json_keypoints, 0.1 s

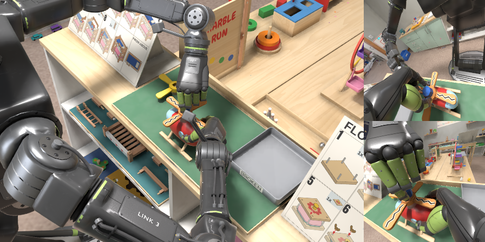R 450 -31 77, -19 71 -68, 96 28 2, 44, tips 15 18 124, 21 77 125, 4 77 126, -12 72 122, -27 73 109. L 445 0 158, -1 -1 -100, 64 77 -1, 19, tips 15 -23 124, 15 -70 126, 7 -43 74, -10 -40 66, -22 -39 60. Base. Camera 17 -716 994, 34 59 -73, 87 -50 0
{"right": {"points": [472.9, -115.6, 158.4, 419.4, -39.8, 76.0, 480.6, -22.0, 77.3], "thumb": [15.4, 18.4, 124.3], "index": [21.3, 77.5, 125.4], "middle": [4.4, 76.9, 125.6], "ring": [-12.4, 71.8, 121.6], "little": [-27.4, 73.0, 109.3]}, "left": {"points": [445.6, 0.5, 277.9, 457.0, 14.7, 157.7, 432.4, -15.0, 158.1], "thumb": [14.8, -23.2, 124.3], "index": [15.2, -70.1, 125.8], "middle": [6.6, -43.4, 73.9], "ring": [-10.1, -40.4, 66.1], "little": [-21.5, -39.0, 59.6]}, "base": [0.0, 0.0, 0.000]}

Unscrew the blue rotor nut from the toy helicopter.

{"right": {"points": [471.5, -115.8, 152.7, 424.8, -38.5, 70.0, 471.6, -24.8, 70.8], "thumb": [12.4, 51.6, 114.3], "index": [19.9, 58.5, 121.7], "middle": [4.9, 64.9, 122.5], "ring": [-11.7, 67.3, 120.7], "little": [-27.3, 72.9, 109.3]}, "left": {"points": [445.1, -2.2, 278.8, 458.5, 11.3, 158.8, 430.5, -14.7, 158.8], "thumb": [14.9, -23.2, 124.4], "index": [15.2, -69.8, 125.8], "middle": [6.5, -43.5, 74.1], "ring": [-10.1, -40.6, 65.5], "little": [-20.8, -38.7, 58.8]}}
